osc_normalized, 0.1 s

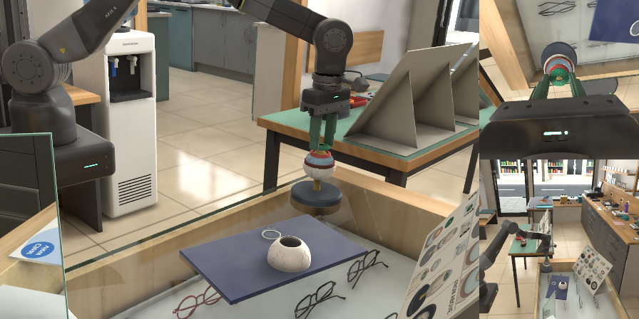R 568 413 934, 0 0 -100, 0 -100 0, 39. Camera 1195 -416 1264, -69 64 -35, 67 74 4

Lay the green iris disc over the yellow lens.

[0.001, 0.001, -0.012, 0.000, 0.000, 0.000, 0.37]
